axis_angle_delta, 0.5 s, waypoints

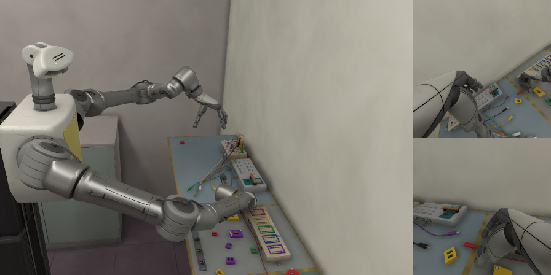R 764 65 32, 0 62 -79, 100 0 0, 9, tips 17 32 122, 18 69 123, 7 47 80, -11 43 72. L 636 225 334, 0 0 -100, -100 0 0, 104, tips 9 10 133, 25 -112 135, 7 -113 135, -11 -113 131. Base. Camera 357 -1076 901, 18 89 -42, 98 -18 5

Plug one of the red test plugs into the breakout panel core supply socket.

right position: 0.3 3.7 -2.9; rotation: -0.10 0.06 0.99 2.5; gripper: 0.9; thumb: 0.0 0.0 0.0; index: -0.1 0.0 0.0; middle: 0.0 0.0 0.0; ring: 0.0 0.0 0.0
left position: 0.1 0.1 -0.1
base: 0.0 0.0 0.0
